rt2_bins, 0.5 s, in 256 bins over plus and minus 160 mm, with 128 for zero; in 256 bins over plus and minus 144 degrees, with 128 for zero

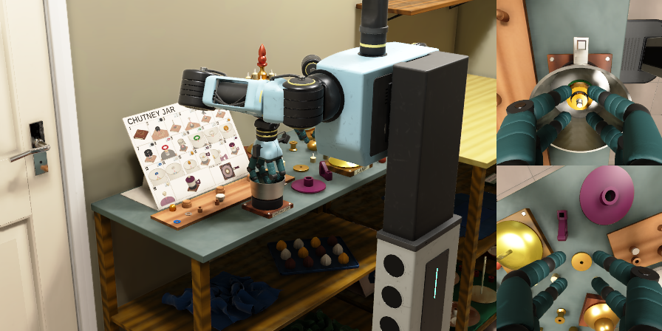R 453 -279 129, 0 0 -100, 38 92 0, 30, tips 18 -23 131, 19 23 131, -19 23 131, -19 -23 131. L 382 5 80, 0 0 -100, -100 2 0, 16, tips 19 16 131, 19 -16 131, -19 -18 132, -19 17 131. Base. Camera -919 1446 887, 64 -67 -36, -73 -69 -1

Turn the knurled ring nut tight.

0 128 128 128 128 128 128 188 128 128 128 128 128 128 128 128 128 128 128 128 126 127 128 128 128 170 218 128 128 128 128 128 128 128 131 128 128 128 128 128 128 128
